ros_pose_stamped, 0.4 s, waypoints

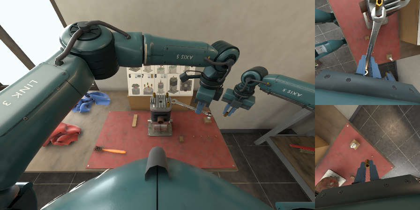R 457 -359 178, 1 0 -100, -56 -83 0, 12. L 393 -169 275, 0 -1 -100, 87 -50 0, 12. Base. Head 0 46. Camera 110 -1 592, 70 0 -72, 0 -100 0
right_pose: {position: {x: 0.4572, y: -0.3593, z: 0.1778}, orientation: {x: 0.957, y: -0.291, z: 0.003, w: 0.001}}
right_gripper: {position: 0.0119}
left_pose: {position: {x: 0.3931, y: -0.1690, z: 0.2747}, orientation: {x: 0.865, y: 0.502, z: -0.002, w: 0.003}}
left_gripper: {position: 0.0118}
base: {forward: 0.0000, left: 0.0000, turn_left: 0.000}
head: {pan: -0.001, tilt: 0.801}

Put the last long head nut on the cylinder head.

right_pose: {position: {x: 0.4800, y: -0.3623, z: 0.2285}, orientation: {x: 0.983, y: -0.182, z: 0.001, w: 0.002}}
right_gripper: {position: 0.0000}
left_pose: {position: {x: 0.3948, y: -0.1687, z: 0.2574}, orientation: {x: 0.865, y: 0.502, z: -0.001, w: 0.005}}
left_gripper: {position: 0.0000}
base: {forward: 0.0002, left: 0.0000, turn_left: 0.000}
